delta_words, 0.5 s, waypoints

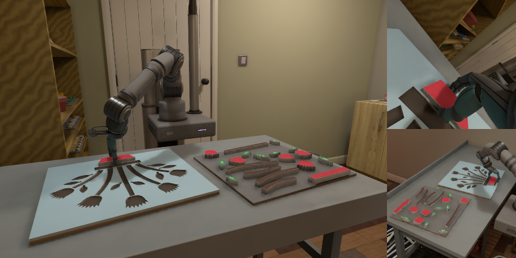R -285 302 801, 0 100 0, -43 0 90, 43, tips 13 12 105, 18 67 105, 4 68 105. Base. Camera 329, 0 24 97, 100 2 0

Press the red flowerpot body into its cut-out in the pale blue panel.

R left 2 away 3 close 4t501503500i500498500m500500499 B500500500
